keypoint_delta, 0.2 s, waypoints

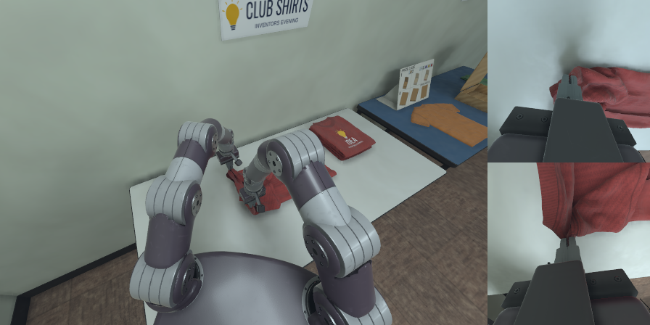R 33 718 370, -1 100 3, 89 0 46, 3. L -72 719 578, 3 99 10, 89 -7 45, 3. Base. Camera 839, 0 77 64, 100 0 0

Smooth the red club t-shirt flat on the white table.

R476524489504501500496501496 L478525494492501486500499490 B500500500
